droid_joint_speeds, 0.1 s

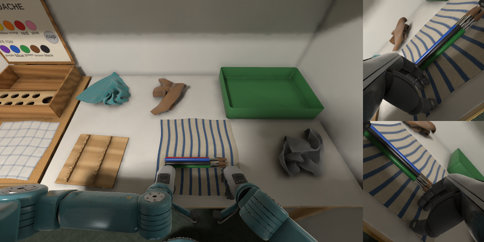R joints -6 29 -40 132 -17 -76 49, 322 -146 20, 5 0 -100, 100 1 5, 29, tips 15 25 124, 21 69 125, 4 69 125. L joints 39 23 -90 121 -8 -98 89, 323 40 20, 5 1 -100, -100 -1 -5, 29, tips 15 -25 125, 22 -69 125, 4 -69 126. Torso joints 327. Base. Head 0 52. Camera 137 0 596, 62 0 -78, 0 -100 0

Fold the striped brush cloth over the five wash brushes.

[0.00, 0.00, 0.01, -0.06, 0.00, 0.06, 0.01, 0.69, 0.000, 0.000, 0.000, 0.000, 0.000, 0.000, 0.000, 0.000, 0.000, -0.02, 0.00, -0.01, -0.06, -0.02, 0.05, 0.01, 0.69, 0.000, 0.000, 0.000, 0.000, 0.000, 0.000, 0.000, 0.000, 0.000, 0.000, 0.000, 0.000, 0.00, 0.00, 0.00]
